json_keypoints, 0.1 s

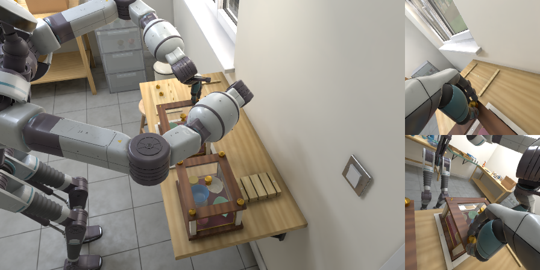R 751 -117 167, 1 -1 -100, -64 77 -1, 17, tips 21 39 153, 34 76 154, 9 75 155. L 748 112 168, 0 -1 -100, -41 -91 1, 14, tips 21 -41 153, 34 -75 154, 9 -75 154. Base. Camera 474 -1040 1067, 19 69 -70, 97 -25 1
{"right": {"points": [750.8, -115.9, 286.7, 763.2, -130.8, 166.9, 739.7, -102.8, 166.5], "thumb": [21.1, 38.6, 152.8], "index": [33.6, 76.2, 154.3], "middle": [8.8, 75.0, 154.7]}, "left": {"points": [748.6, 112.6, 288.1, 741.1, 96.2, 168.2, 755.1, 127.6, 167.9], "thumb": [21.0, -40.7, 153.4], "index": [33.9, -75.5, 154.3], "middle": [9.2, -75.3, 154.4]}, "base": [0.0, 0.0, 0.000]}

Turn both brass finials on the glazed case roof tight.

{"right": {"points": [749.5, -117.3, 287.7, 753.2, -127.0, 167.7, 747.2, -107.8, 167.7], "thumb": [23.1, 51.6, 149.0], "index": [32.7, 70.8, 152.6], "middle": [8.9, 67.6, 151.6]}, "left": {"points": [747.3, 114.0, 289.0, 739.9, 106.2, 169.1, 755.1, 120.1, 169.0], "thumb": [23.0, -54.7, 149.4], "index": [32.9, -69.5, 152.3], "middle": [8.2, -70.4, 152.5]}, "base": [0.1, -0.1, 0.000]}
